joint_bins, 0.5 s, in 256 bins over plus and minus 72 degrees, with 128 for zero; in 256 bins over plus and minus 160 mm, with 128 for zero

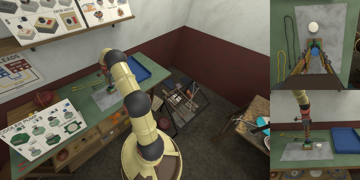R joints 23 38 24 67 0 51 79, 681 -278 113, 0 0 -100, -98 22 0, 32. Torso joints 280. Camera 28 129 926, 39 -49 -78, -78 -63 0

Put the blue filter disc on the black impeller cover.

128 128 128 128 128 127 128 56 128
